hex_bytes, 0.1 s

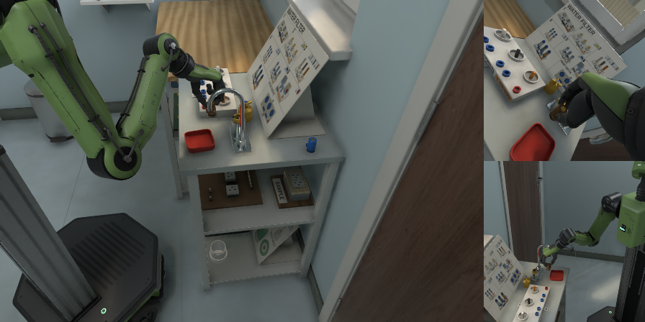R -85 538 828, 13 99 -4, 84 -9 54, 16, tips 16 31 124, 24 62 125, 6 62 125, -10 42 56. Base. Camera 664, 1 68 73, 100 -1 0

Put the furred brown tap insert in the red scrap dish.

80375989F7E57D7757FBB800800800800800800800800800800800800800800800
